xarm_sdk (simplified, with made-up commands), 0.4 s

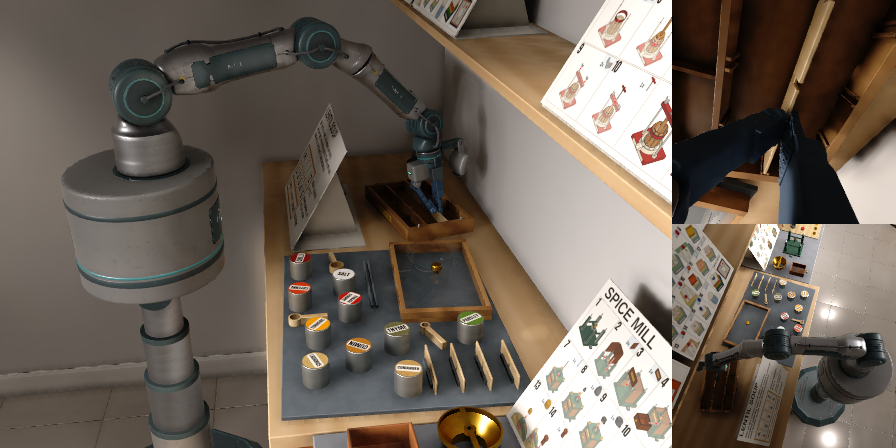R 738 173 37, 14 -8 -99, 97 22 11, 0. Base. Camera 322 -1534 847, 7 90 -43, 99 -10 -4
arm.set_servo_cartesian([738.2, 172.7, 36.7, 173.5, 6.4, 102.3])
arm.set_gripper_position(3)
base.move(0.0, 0.0, 0.0)

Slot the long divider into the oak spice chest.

arm.set_servo_cartesian([737.7, 172.6, 34.8, 173.5, 8.0, 102.4])
arm.set_gripper_position(0)
base.move(0.2, 0.1, 0.0)
